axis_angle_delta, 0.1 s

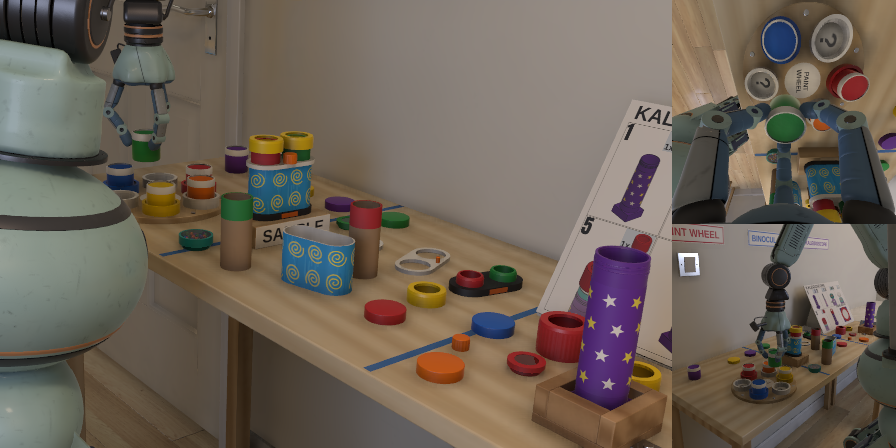R 258 263 119, 1 0 -100, 83 -56 1, 38, tips 0 -25 146, 24 15 146, -24 14 146. Base. Camera -523 -990 451, 66 68 -30, 73 -68 6

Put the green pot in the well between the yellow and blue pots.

position: -3.4 1.4 -1.9; rotation: 0.00 0.00 -1.00 1.5; gripper: 2.3; thumb: 0.0 2.1 -0.9; index: -2.6 -1.6 -1.4; middle: 2.4 -1.4 -1.3
base: 0.0 0.0 0.0
